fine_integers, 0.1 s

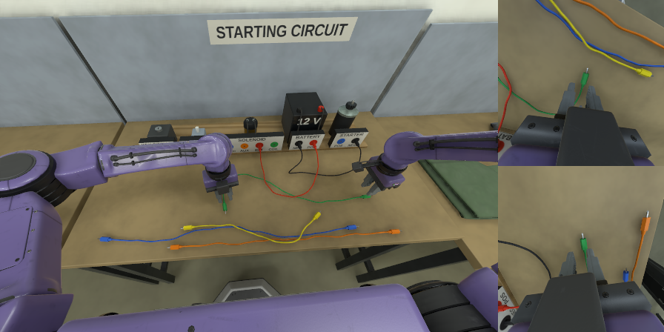R 406 -446 941, 1 -10 -100, -100 -8 -1, 24. L 418 47 942, -10 -2 -100, -19 98 0, 24. Base. Head -5 53. Camera 124 -7 1487, 60 -5 -80, -9 -100 0
40599,-44567,94107,22642,-20868,1164,2383,41832,4678,94207,2854,-30297,99,2404,0,0,0,-911,9207

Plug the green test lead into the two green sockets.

39757,-45298,93791,22230,-21140,1075,2383,40888,5245,93798,1923,-30347,132,2404,1,0,0,-912,9196
